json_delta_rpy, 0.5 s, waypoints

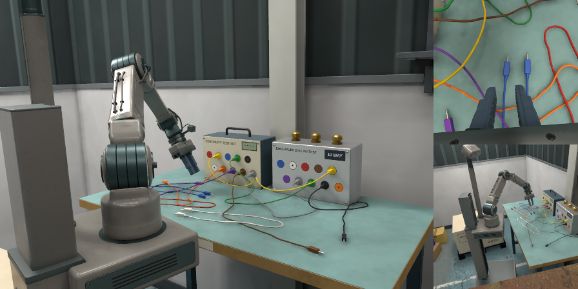R 497 334 93, 20 -46 -86, -91 -41 0, 24. Base. Camera -335 -818 450, 63 76 -18, 77 -64 -4

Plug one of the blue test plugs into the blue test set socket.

{"arm": {"position": {"x": 18.2, "y": -45.1, "z": -79.1}, "rotation": {"roll": 0.1, "pitch": 0.1, "yaw": -9.8}}}
